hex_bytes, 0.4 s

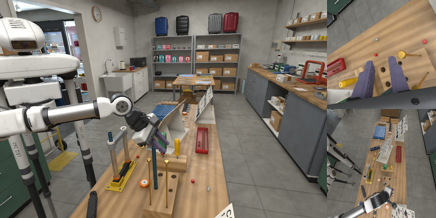R -8 349 542, 59 79 13, -33 39 -86, 24. Base. Camera 685, -1 35 94, 100 3 0

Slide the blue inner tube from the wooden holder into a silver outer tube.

7127347EC866879476C89800800800
